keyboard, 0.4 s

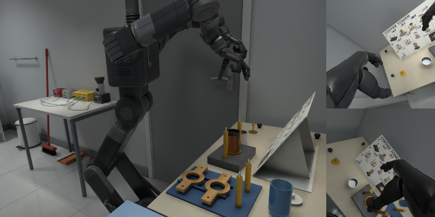R 313 158 1049, 0 100 0, 97 0 -23, 96, tips 15 -12 123, 23 105 124, 6 106 125, -10 40 66, -21 39 60. L 382 87 1273, 0 100 0, -86 0 51, 70, tips 15 -4 124, 24 -89 126, 6 -90 126, -10 -40 66, -22 -39 59. Base. Camera 503, -1 27 96, 100 5 0

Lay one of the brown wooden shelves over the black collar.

R> a2 r9 s49 q8 x13 thumb 0 9 1 index 0 -7 0 middle 0 -8 0
